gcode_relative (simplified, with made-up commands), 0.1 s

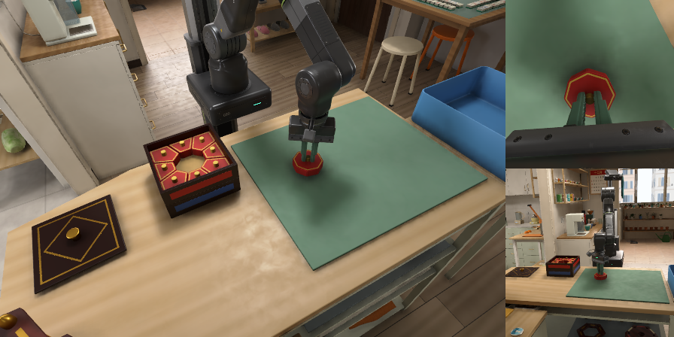R 576 9 54, 0 0 -100, -59 -81 0, 13. Base. Camera 1037 -361 616, -64 28 -72, 45 89 -6

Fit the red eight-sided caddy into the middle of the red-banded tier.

G91 G1 X-0.8 Y-0.8 Z16.8 A0.0 B0.0 C0.0 S0.0
